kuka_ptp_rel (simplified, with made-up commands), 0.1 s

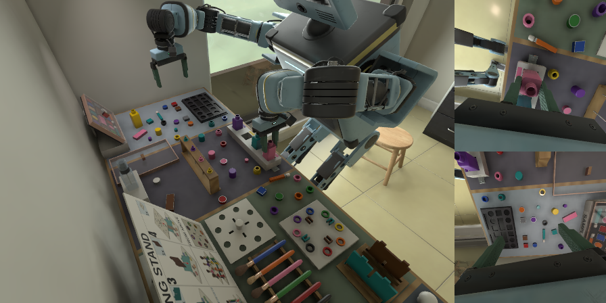R joints 134 49 -88 91 99 -102 -61, 548 -298 235, 0 0 -100, 97 25 0, 110. L joints 144 16 -116 130 -81 70 22, 326 79 81, -1 15 -99, 100 9 0, 35. Torso joints 345. Base. Camera 728 602 666, -30 -67 -68, -90 43 -3

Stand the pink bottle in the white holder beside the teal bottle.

R: PTP_REL {A1 -0.03, A2 0.03, A3 -0.01, A4 0.05, A5 -0.01, A6 0.03, A7 0.02}
L: PTP_REL {A1 -0.29, A2 -0.31, A3 -0.63, A4 -0.07, A5 -0.63, A6 -0.52, A7 0.29}
L: GRIP(29.3)
